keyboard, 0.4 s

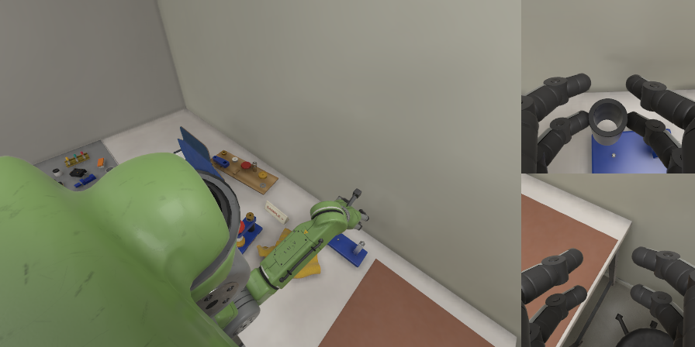R 623 516 -117, 20 71 67, 96 0 -28, 40, tips 18 -28 146, 18 28 147, -18 28 147, -18 -28 147. L 318 607 413, 59 62 51, 65 1 -76, 28, tips 18 22 147, 18 -22 147, -18 -23 147, -18 23 147. Base. Head 51 45. Camera 1637, 0 71 70, 100 0 0

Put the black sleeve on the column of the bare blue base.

L> d39 r7 s35 e6 x1 ring 0 -1 0
